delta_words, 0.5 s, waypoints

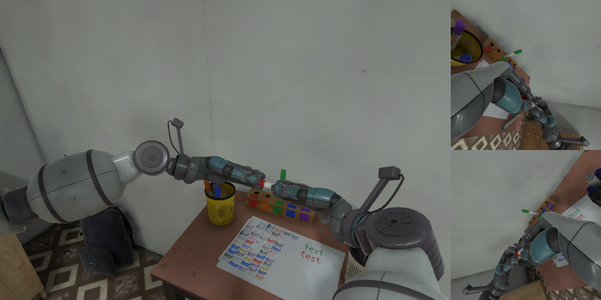R 120 343 474, -84 0 54, 44 58 69, 4, tips 22 45 153, 34 69 154, 9 71 154. L 63 341 513, 86 1 -52, -42 -57 -71, 3, tips 22 -44 153, 34 -65 154, 9 -71 155. Base. Camera 595, -1 45 89, 100 2 0

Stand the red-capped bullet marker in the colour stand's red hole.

R left 7 up 1 away 4 tipaway 0 close 4t502517494i498492497m499493497 L right 2 near 2 tipaway 0 close 3t501482493i498506498m499510495 B500499500
